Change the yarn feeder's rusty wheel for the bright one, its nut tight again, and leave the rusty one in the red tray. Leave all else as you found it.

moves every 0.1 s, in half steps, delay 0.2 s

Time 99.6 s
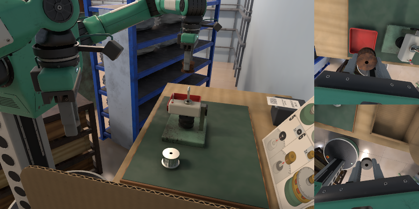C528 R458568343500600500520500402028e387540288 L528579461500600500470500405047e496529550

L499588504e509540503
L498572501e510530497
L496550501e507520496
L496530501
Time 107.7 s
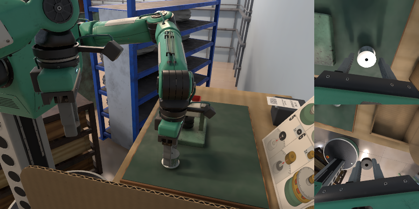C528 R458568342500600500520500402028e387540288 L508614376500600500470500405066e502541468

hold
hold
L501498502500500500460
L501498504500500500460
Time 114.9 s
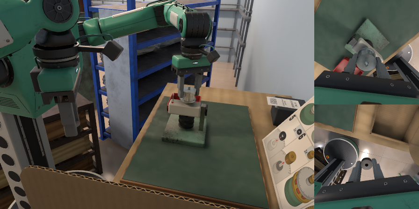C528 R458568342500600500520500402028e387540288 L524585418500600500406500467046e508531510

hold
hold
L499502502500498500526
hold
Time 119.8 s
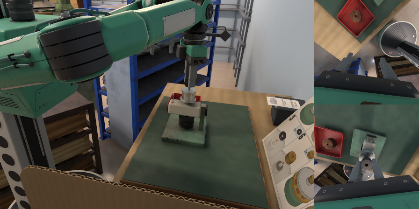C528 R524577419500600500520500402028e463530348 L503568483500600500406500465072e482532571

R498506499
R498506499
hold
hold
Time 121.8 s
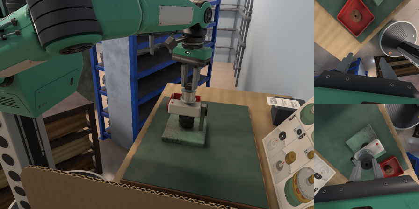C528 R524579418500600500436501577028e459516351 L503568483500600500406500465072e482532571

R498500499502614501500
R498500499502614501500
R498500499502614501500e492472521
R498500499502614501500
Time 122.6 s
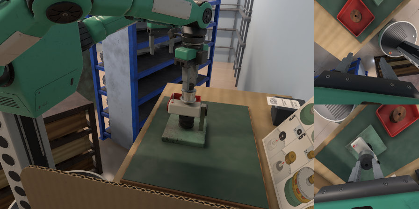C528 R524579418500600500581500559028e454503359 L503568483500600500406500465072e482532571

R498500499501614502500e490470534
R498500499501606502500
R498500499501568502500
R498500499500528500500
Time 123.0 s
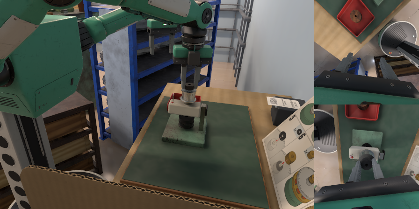C528 R524579418500600500598500482028e451497365 L503568483500600500406500465072e482532571

hold
hold
R498500499500498500511
hold
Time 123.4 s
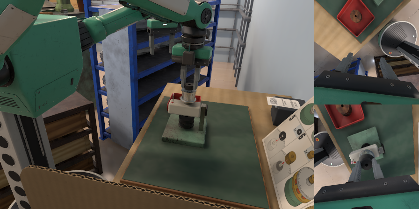C528 R524579418500600500592500461028e451496366 L503568483500600500406500465072e482532571

hold
hold
R498496499500492500500
R498498499500456500500
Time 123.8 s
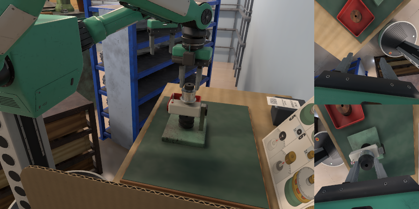C528 R524579418500600500592500462039e451496366 L503568483500600500406500465072e482532571

R497498497500416500500
R497498497500394500500
R497498497499390498500
R498498499501390498500
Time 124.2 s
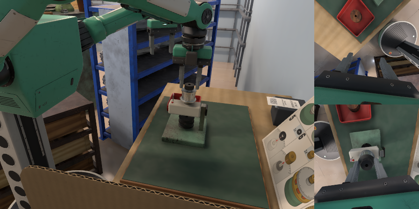C528 R524579418500600500600500501039e453500362 L503568483500600500406500465072e482532571

R498498499501390498500
R498498499499390498500
R498498499499390498500e513530488
R498498499500390500500
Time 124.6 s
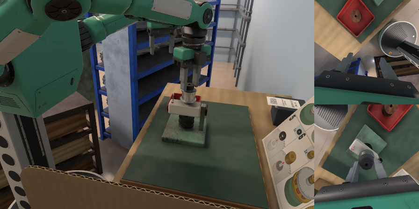C528 R524579418500600500570500571039e456507356 L503568483500600500406500465072e482532571

R497498497500390500500
R497498497499390498500
R497500497499390498500
R496498499499390498500e510526491
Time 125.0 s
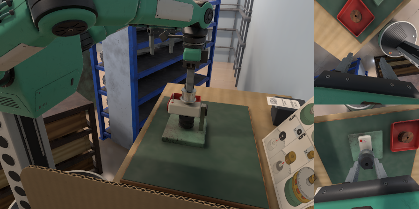C528 R524579418500600500498500600039e458513353 L503568483500600500406500465072e482532571

R498498499502390499500
R498498499502390499500
R497500497499390498500
R498498499499390498500e508522498
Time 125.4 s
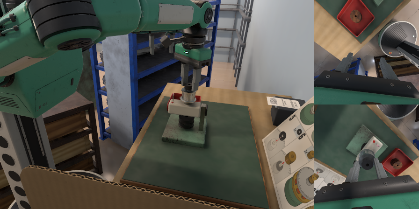C528 R524579418500600500428500569039e459519350 L503568483500600500406500465072e482532571

R498498499499390498500
R498498499500388500500
R496498499500388500500
R498498499499390498500
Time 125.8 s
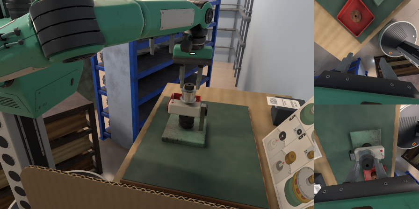C528 R524579418500600500400500498039e461523349 L503568483500600500406500465072e482532571

R498498499499390498500e506518498
R498498499500390500500
R498498499500396500500
R498500499500434500500
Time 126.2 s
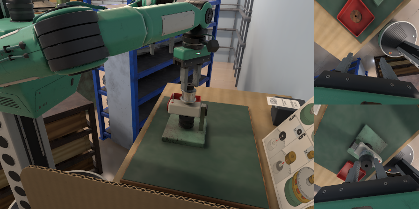C528 R524578418500600500432500427039e462527348 L503568483500600500406500465072e482532571

R498498499500474500500
hold
hold
R496498499499500498461
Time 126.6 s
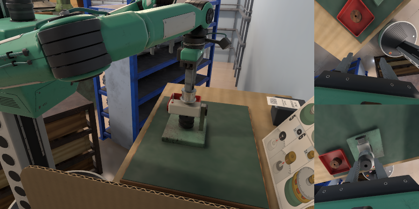C528 R524579418499600500465500406039e463529348 L503568483500600500406500465072e482532571

hold
hold
hold
R498498494500508500500
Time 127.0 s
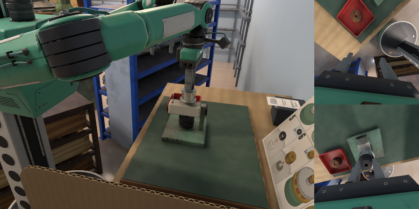C528 R524579419500600500466500406028e462529348 L503568483500600500406500465072e482532571

R498498494501546502500
R496498495501586502500
R496498495500606500500e495480506
R496498495500612500500
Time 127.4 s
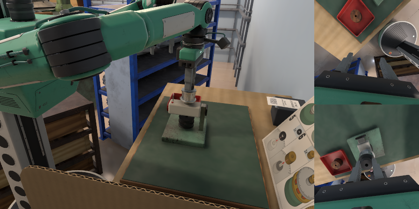C528 R524579419500600500447500415028e462528348 L503568483500600500406500465072e482532571

R497498497501614502500
R497498497501612502500
R497498497500612500500e494476508
R497498497500612500500
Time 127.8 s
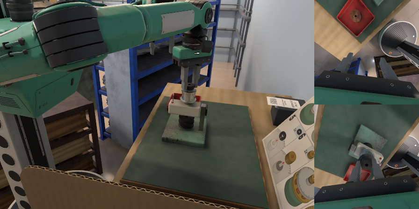C528 R524579418500600500403500477028e461524349 L503568483500600500406500465072e482532571

R497498497501612502500
R497498497501612502500
R497498497501612502500e496476514
R497498497501612502500
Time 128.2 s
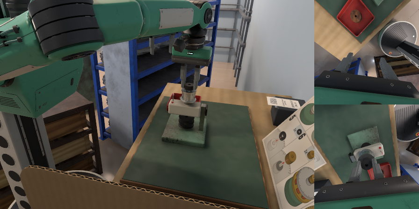C528 R524579418500600500415500553028e459519350 L503568483500600500406500465072e482532571

R497498497501612502500
R497498497501612502500
R497498497501612504500e493474519
R497498497503612503500
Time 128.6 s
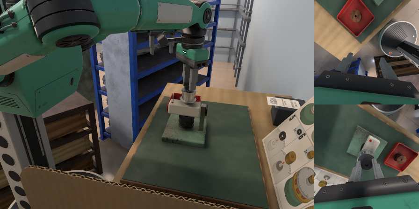C528 R524579418501600500479501598028e458513352 L503568483500600500406500465072e482532571

R498498499501612502500
R498498499501612502500
R498498499501610502500
R497498497501610502500e491472526
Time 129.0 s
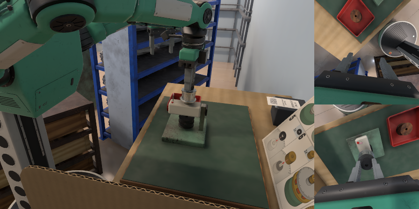C528 R524579418500600500555500583028e456507356 L503568483500600500406500465072e482532571

R497498497500612500500
R497498497500612500500
R496498499501610502500
R496498499501602502500
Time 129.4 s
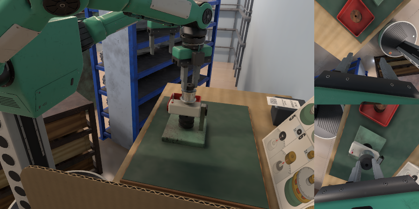C528 R524579418500600500598500519028e453500361 L503568483500600500406500465072e482532571

R496498499501568502500
hold
hold
hold
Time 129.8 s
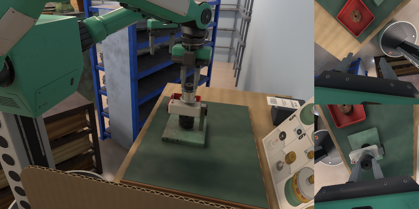C528 R524579418501600500592499461028e451496365 L503568483500600500406500465072e482532571

R495498497501500502511
hold
hold
hold
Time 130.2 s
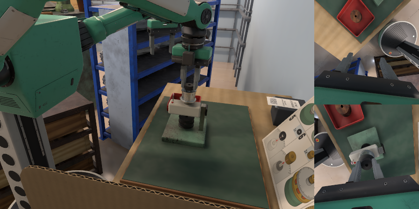C528 R524579418500600500592500460039e451496365 L503568483500600500406500465072e482532571

R498498501500476500500
R498498499499434498500
R497500497499402498500
R497500497500390500500
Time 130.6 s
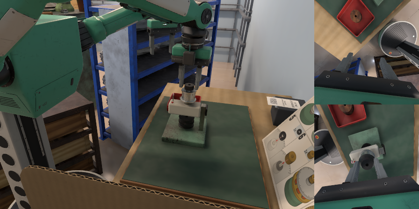C528 R524579418500600500598500480039e452498363 L503568483500600500406500465072e482532571

R498498499500388500500e516534478
R498498499499388498500
R498498499499390498500
R497498497499390498500
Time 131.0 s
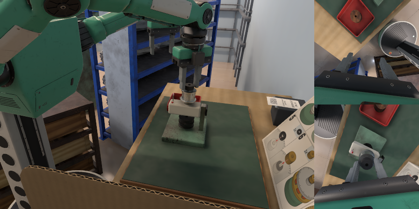C528 R524579418500600500583500556039e455504358 L503568483500600500406500465072e482532571

R497498497499390498500
R498500499501390498500e512530486
R498498499502388499500
R498498499500388500500
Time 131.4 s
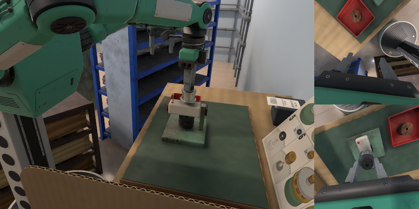C528 R524579418500600500519500598039e457511353 L503568483500600500406500465072e482532571

R498498499499390498500
R498500499499390498500
R497498497499388498500
R497498497499388498500e509524495
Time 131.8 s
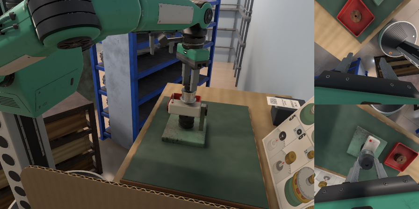C528 R524579418500600500443500582039e459517351 L503568483500600500406500465072e482532571

R498498499500390500500
R498498499500390500500
R498498499500390500500
R497500497499388498500
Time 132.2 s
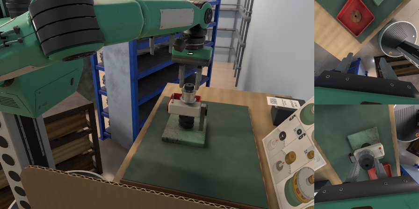C528 R524579418500600500401500517039e461522349 L503568483500600500406500465072e482532571

R498498499501388498500e508522498
R496500499500390500500
R498498499500390500500
R498500499500388500500
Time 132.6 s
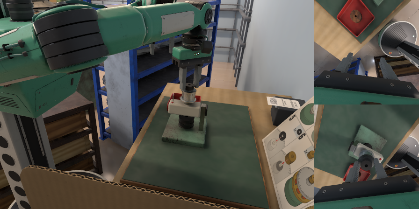C528 R524579418500600500419500441039e462526348 L503568483500600500406500465072e482532571

R498498499499412498500
R498498499499456498500e503504503
R496498499500488500500
hold
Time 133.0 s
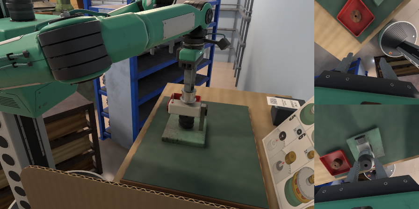C528 R524579418500600500466500406039e463529348 L503568483500600500406500465072e482532571

R498498499
R498498499500500500461
hold
R496498495
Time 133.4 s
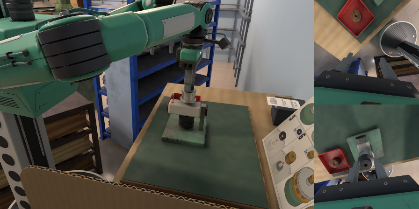C528 R524579419500600500466500406028e463529348 L503568483500600500406500465072e482532571

hold
R496498495500524500500
R496498495500566500500
R496498495500598500500
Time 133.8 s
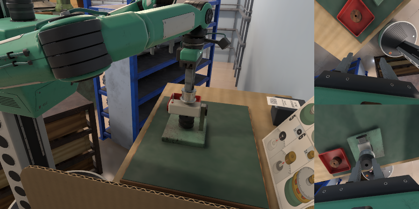C528 R524579419500600500461500408028e462529348 L503568483500600500406500465072e482532571

R496498495500612500500e495480506
R496498495501614502500
R496498495501612502500
R496498495500612500500
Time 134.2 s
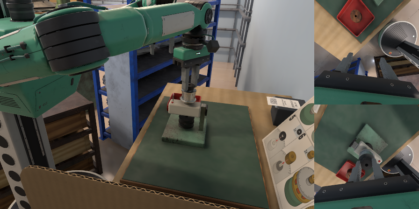C528 R524579419500600500410500457028e461525348 L503568483500600500406500465072e482532571

R497498497500614500500e495476510
R497498497501614502500
R497498497501612502500
R497498497501612502500
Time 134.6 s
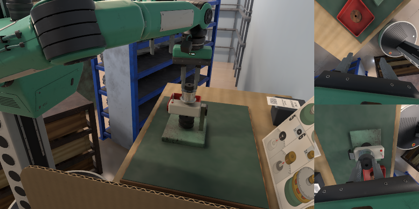C528 R524579418500600500406500535028e460521349 L503568483500600500406500465072e482532571

R497498497501612502500e496474514
R497498497501614502500
R497498497501614502500
R497498497501612504500
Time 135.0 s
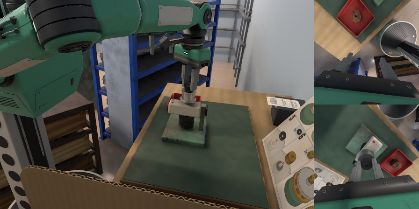C528 R524579418501600500459501591028e458515351 L503568483500600500406500465072e482532571

R497498497501612504500
R497498497501612502500e492472521
R497498497500612500500
R498498499501612502500
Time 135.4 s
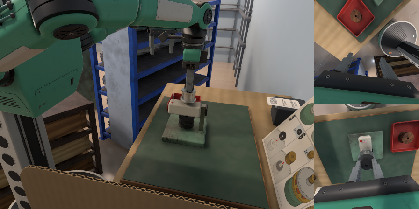C528 R524579418500600500536500593028e457510354 L503568483500600500406500465072e482532571

R498498499501612502500
R498498499500612500500
R498498499500612500500
R498498499501612502500e491470532
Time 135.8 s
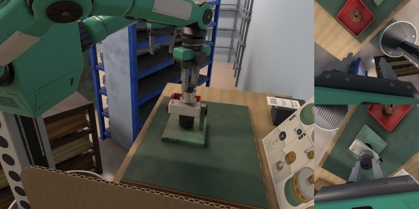C528 R524579418500600500592500539028e455504358 L503568483500600500406500465072e482532571

R498498499501610502500
R498498499500586500500
R498498499500544500500
hold
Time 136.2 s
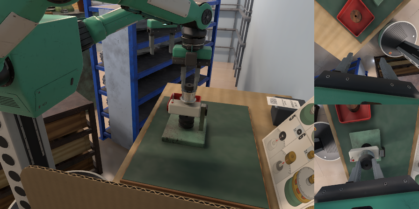C528 R524579418500600500594500467028e452497364 L503568483500600500406500465072e482532571

hold
R498498499500500500511
hold
hold
